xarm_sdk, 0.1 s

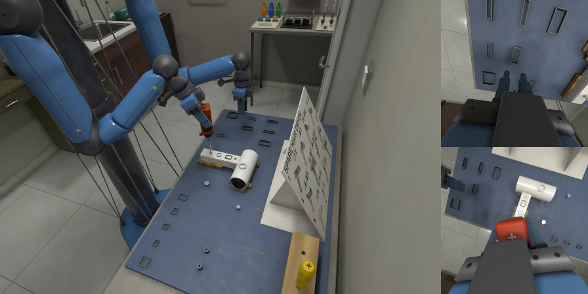R 366 32 1065, 39 20 -90, 46 -89 0, 46. L 423 274 954, 0 0 -100, -1 -100 0, 22. Base. Camera 691 -586 1566, -31 67 -68, 93 35 -8
right.set_servo_cartesian([365.6, 31.5, 1064.9, 180.0, -25.6, 27.1])
right.set_gripper_position(417)
left.set_servo_cartesian([423.0, 274.0, 953.6, -180.0, -0.2, -0.5])
left.set_gripper_position(199)
base.move(0.0, 0.0, 0.0)

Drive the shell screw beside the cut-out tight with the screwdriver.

right.set_servo_cartesian([366.8, 31.7, 1060.7, 180.7, -25.3, 25.2])
right.set_gripper_position(306)
left.set_servo_cartesian([424.1, 274.4, 953.0, -180.0, -0.1, -0.5])
base.move(-0.1, 0.1, 0.0)
